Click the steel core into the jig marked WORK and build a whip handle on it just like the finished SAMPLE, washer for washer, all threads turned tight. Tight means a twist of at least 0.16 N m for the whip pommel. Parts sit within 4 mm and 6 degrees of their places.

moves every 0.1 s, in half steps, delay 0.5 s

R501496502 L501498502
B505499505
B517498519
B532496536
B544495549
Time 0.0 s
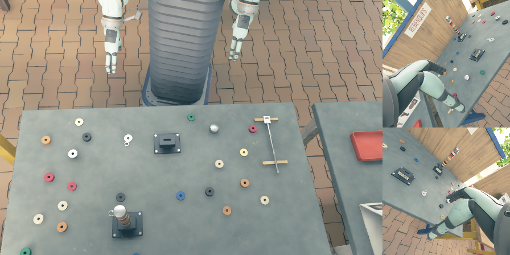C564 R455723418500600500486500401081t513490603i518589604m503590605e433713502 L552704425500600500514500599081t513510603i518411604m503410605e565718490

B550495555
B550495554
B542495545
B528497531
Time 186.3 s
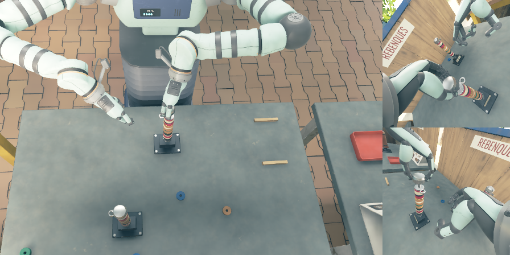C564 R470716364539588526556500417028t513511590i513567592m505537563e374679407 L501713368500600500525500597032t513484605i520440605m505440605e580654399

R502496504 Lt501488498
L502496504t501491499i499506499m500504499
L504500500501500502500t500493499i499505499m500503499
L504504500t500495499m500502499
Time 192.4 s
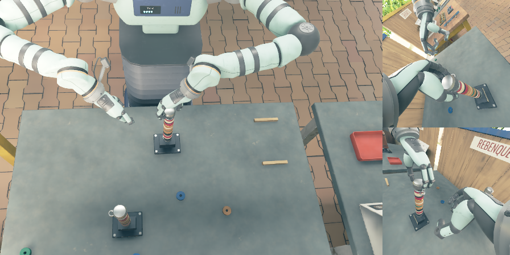C564 R470716365539588526556500417028t513511590i513567592m505537563e374679407 L502718368501600501578499563040t512487604i520434606m505434605e590661403

L499496503498412496500
L501496502498432496500
L503496501499458498500
L504496503
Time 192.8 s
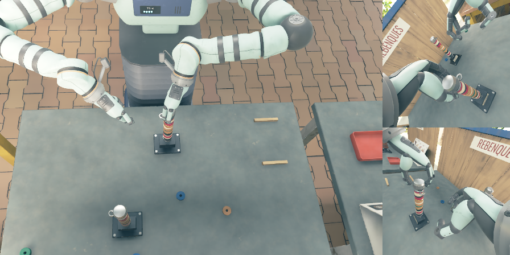C564 R470716364539588526556500417028t513511590i513567592m505537563e374679407 L502718368499600501509499600040t512487604i520434606m505435605e573650398

hold
hold
L501496502t500498500i500502500m500502500
L498496501m500501500
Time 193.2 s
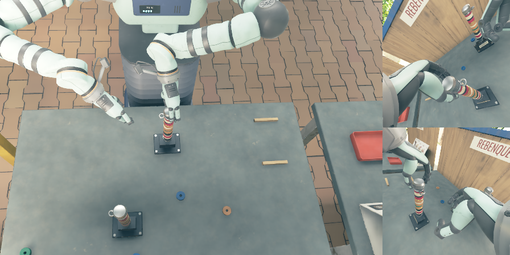C564 R469716364539588526556500417028t513511590i513567592m505537563e374679407 L501718368499600500452500588040t512487604i520434606m505435605e557641398

Lt501493499i500504499m500503499
Lt500496500i500505500m500504500
Li500502500m500502500
Lt501494499i500503499m500503499
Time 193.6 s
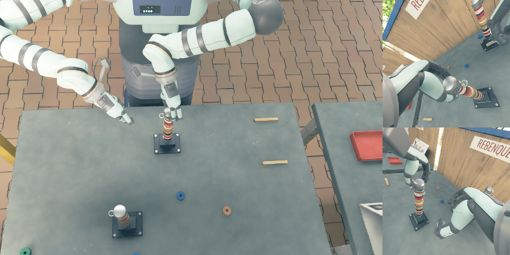C564 R470716364539588526556500417028t513511590i513567592m505537563e374679407 L502718368500600500449500586040t512487604i520434606m505435605e556641398

Lt501490498i500504499m500504499
L502498504500504500500
L502498504500520500500t501489498i500505499m500505499
L503498501500542500500i500506499
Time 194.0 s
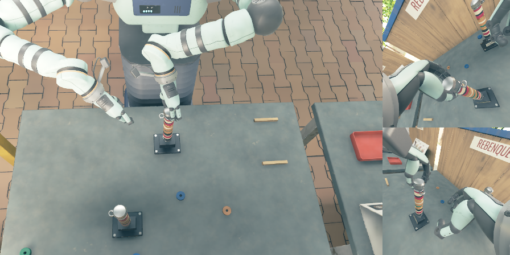C564 R469716364539588526556500417028t513511590i513567592m505537563e374679407 L501718368500600500449500586034t512484604i520438606m505438605e556641398

L504498503500572500500t500489498
L504498503501594502500t500488498i499506499m500505499
L504498503501604502500
L504498503499606503500
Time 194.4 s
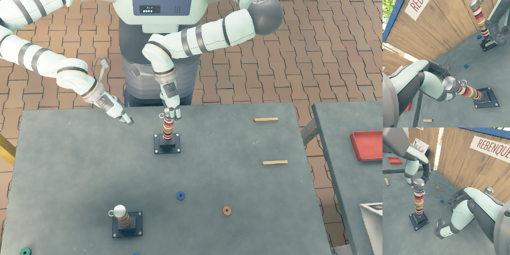C564 R469716364539588526556500417028t513511590i513567592m505537563e374679407 L501718368500600500455500589031t513482604i520438605m505439605e558642397

L504498503499608503500
L504498503500608500500
L504500503501608502500
L503500501501606502500
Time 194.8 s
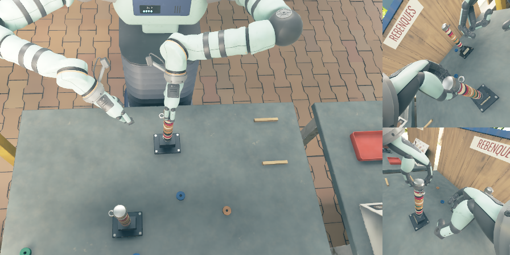C564 R470716364539588526556500417028t513511590i513567592m505537563e374679407 L501718368500600501518499598031t513482604i520439605m505439605e577653398

L503498501501606502500
L503498501501608502500
L503498501502608504500t499491498i499508499m501507498
L503498501503604501500
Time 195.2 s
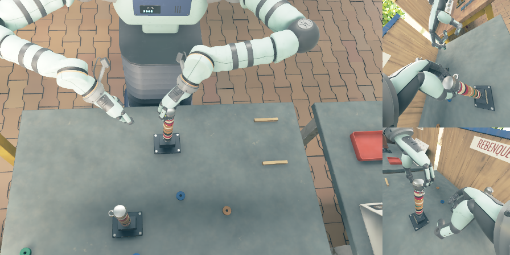C564 R469716364539588526556500417028t513511590i513567592m505537563e374679407 L502718368501600500584499554031t514481604i520438605m505438605e590663403

L501498502502592499500
L502498504500574500500t499493498i499506499m500506498
L504498503500538500500t500497500i500502500m500502500
L504498503500502500500t501500500i500499500m500499500
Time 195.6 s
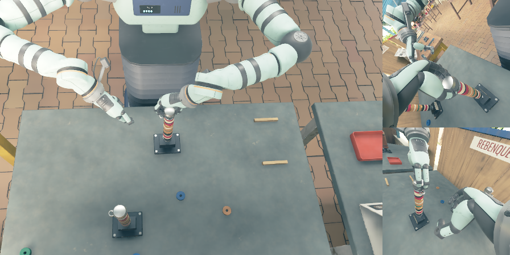C564 R469716364539588526556500417028t513511590i513567592m505537563e374679407 L502718368500600499597500478031t514481604i520437605m505438605e585674399

L504498503500470500500t501501500i500498500m500498500
L504498503500442500500t500501500i500497500m500498500
L502498504499418498500t500502500i500497500m500498500
L502498504500402500500m500498500e561472528
